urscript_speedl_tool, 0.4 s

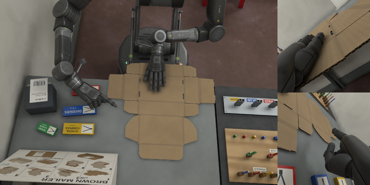R -151 1141 450, 21 92 -33, 85 -34 -40, 0, tips 26 83 88, 27 143 97, 6 40 64, -9 38 59, -21 37 54. L 103 1225 615, -2 87 -49, 4 50 87, 30, tips 56 -104 74, 27 -143 96, 4 -153 102, -18 -145 97, -40 -121 88. Base. Camera 1920, 3 91 41, 100 -3 0

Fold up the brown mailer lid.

speedl(in_tool([-0.035, 0.014, 0.047, -0.33, -0.15, -0.23]), a=5) # right
rq_move(255) # right
set_thumb([0.000, 0.000, 0.000]) # right
set_index([0.000, 0.000, 0.000]) # right
set_middle([0.000, 0.000, 0.000]) # right
set_ring([0.000, 0.000, 0.000]) # right
set_little([0.000, 0.000, 0.000]) # right
speedl(in_tool([0.000, -0.023, 0.031, 0.57, -0.01, 0.00]), a=5) # left
rq_move(177) # left
set_thumb([0.000, 0.000, 0.000]) # left
set_index([0.000, 0.000, 0.000]) # left
set_middle([0.000, 0.000, 0.000]) # left
set_ring([0.000, 0.000, 0.000]) # left
set_little([0.000, 0.000, 0.000]) # left
set_base([0.000, 0.000, 0.000])
